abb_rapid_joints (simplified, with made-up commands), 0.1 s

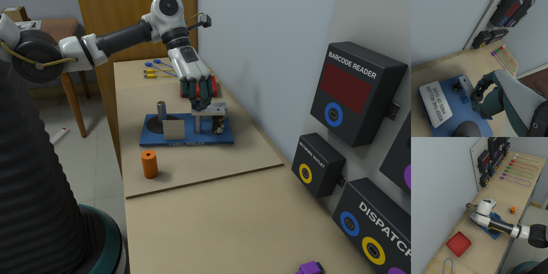R joints 36 -4 67 -40 -96 76, 557 -296 117, -1 1 -100, 17 -99 -1, 26, tips 16 26 124, 24 67 125, 6 67 125, -10 40 65, -21 39 59. Torso joints 436. Base. Camera 311 -850 443, 36 73 -59, 90 -43 1
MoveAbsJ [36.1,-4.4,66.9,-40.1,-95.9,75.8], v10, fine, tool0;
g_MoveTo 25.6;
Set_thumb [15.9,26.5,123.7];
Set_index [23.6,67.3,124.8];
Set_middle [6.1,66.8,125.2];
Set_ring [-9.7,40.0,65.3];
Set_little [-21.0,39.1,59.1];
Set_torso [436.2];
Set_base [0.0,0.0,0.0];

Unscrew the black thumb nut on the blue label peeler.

MoveAbsJ [27.8,-1.3,82.7,-28.4,-84.9,45.5], v800, fine, tool0;
g_MoveTo 8.5;
Set_thumb [16.5,42.5,119.6];
Set_index [22.9,59.7,123.1];
Set_middle [6.2,58.8,122.2];
Set_ring [-9.7,40.0,62.9];
Set_little [-20.9,39.1,56.6];
Set_base [0.0,-0.1,0.0];
